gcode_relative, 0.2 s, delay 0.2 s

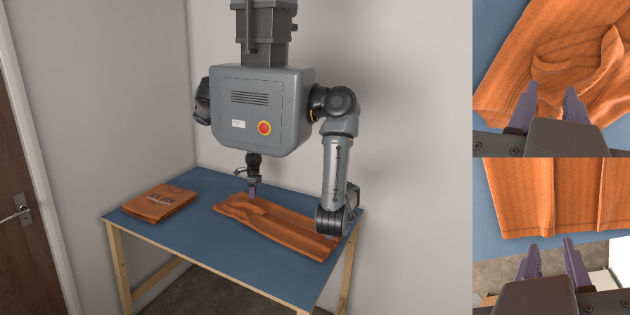R 233 -210 92, 0 0 -100, 100 0 0, 30. L 389 261 76, 1 0 -100, -94 -34 -1, 34. Base. Camera -930 -501 892, 78 51 -37, 54 -84 -1

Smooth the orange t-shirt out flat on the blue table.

T2 G91 G1 X-2.5 Y-4.1 Z-8.0 A0.0 B0.1 C6.7 S34.3
